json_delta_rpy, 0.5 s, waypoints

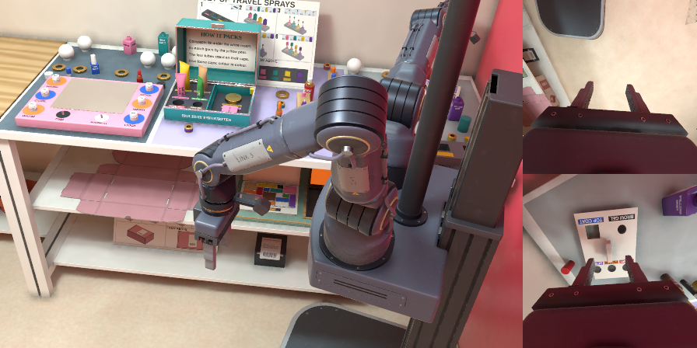R -11 -835 866, -1 0 -100, 2 100 0, 56. L 309 310 927, 0 0 -100, 0 100 0, 60. Base. Camera -24 1056 1749, 25 -75 -61, -94 -35 5

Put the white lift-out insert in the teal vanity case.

{"right": {"position": {"x": -0.9, "y": -1.1, "z": -50.9}, "rotation": {"roll": -0.1, "pitch": -0.3, "yaw": 0.6}, "grip": 0.18}, "left": {"position": {"x": 0.1, "y": 0.3, "z": -0.1}, "rotation": {"roll": -0.1, "pitch": 0.0, "yaw": 0.0}}, "base": {"forward": 0.0, "left": -0.1, "turn_left": 0.0}}
